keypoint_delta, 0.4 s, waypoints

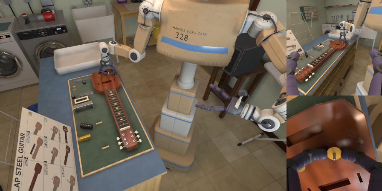R -283 833 1057, 0 100 1, 100 0 -6, 22, tips 0 -20 130, 0 19 131. L 271 516 504, -79 7 60, 61 0 80, 126, tips 0 75 146, 0 -74 147. Base. Camera 888, 0 71 70, 100 1 0

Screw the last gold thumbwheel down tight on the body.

R499500501504501499496501500t500503500i500498498 L499500500500500501500500501 B500500500
